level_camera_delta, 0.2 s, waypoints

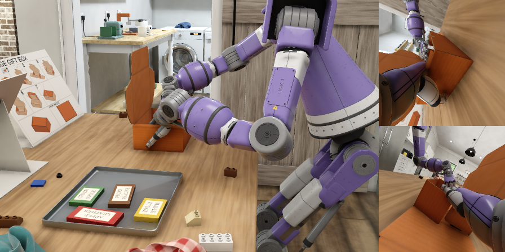R -57 462 1519, 8 87 -48, -13 -47 -87, 29, tips 56 104 75, 27 143 97, 4 153 102, -18 145 98. L -120 442 1297, -57 81 14, -13 8 -99, 17, tips 14 -35 123, 21 -67 125, 4 -66 125, -12 -66 122. Base. Camera 1248, 0 29 96, 100 -1 0

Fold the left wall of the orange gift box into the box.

R503511498501498501502t502498500i500499501r500503494 L497504498502502504484t502494499i500505499m500504499r500502500 B500500500
